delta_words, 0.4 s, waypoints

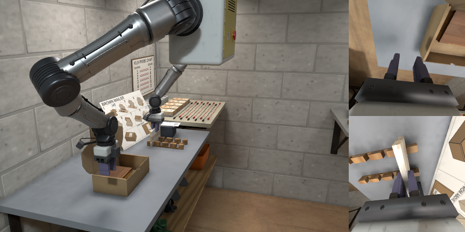R -115 548 1682, 0 100 1, -95 0 31, 10. L -251 491 1025, 0 100 -1, 30 1 95, 34. Base. Camera 639, 0 27 96, 100 1 0

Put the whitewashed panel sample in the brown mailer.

R left 3 up 52 near 10 tipaway 0 close 10 L right 0 tipaway 1 B500500501
